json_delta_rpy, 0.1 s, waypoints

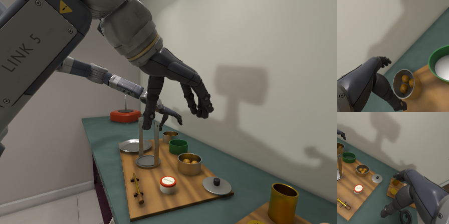R 516 -197 291, 11 21 -97, 95 26 16, 96, tips 15 -12 123, 21 106 124, 4 106 125, -13 107 122, -28 104 102. L 666 374 104, 14 20 -97, -96 -19 -18, 96, tips 17 20 118, 21 -113 120, 4 -115 121, -12 -115 117, -28 -112 97. Base. Camera 427 -509 360, 24 95 -18, 97 -24 2

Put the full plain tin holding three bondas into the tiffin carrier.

{"right": {"position": {"x": 0.0, "y": -0.4, "z": -0.1}, "rotation": {"roll": 0.0, "pitch": -0.1, "yaw": 0.0}}, "left": {"position": {"x": 1.3, "y": -0.6, "z": -1.4}, "rotation": {"roll": -1.0, "pitch": -1.1, "yaw": -0.7}, "thumb": {"thumb_x": -2.3, "thumb_y": -0.2, "thumb_z": 0.3}, "index": {"index_x": 0.0, "index_y": -0.1, "index_z": 0.0}, "middle": {"middle_x": -0.1, "middle_y": 0.6, "middle_z": 0.1}, "ring": {"ring_x": -0.1, "ring_y": -0.3, "ring_z": 0.1}, "little": {"little_x": 0.1, "little_y": -0.5, "little_z": -0.2}}, "base": {"forward": 0.4, "left": 0.0, "turn_left": 0.0}}
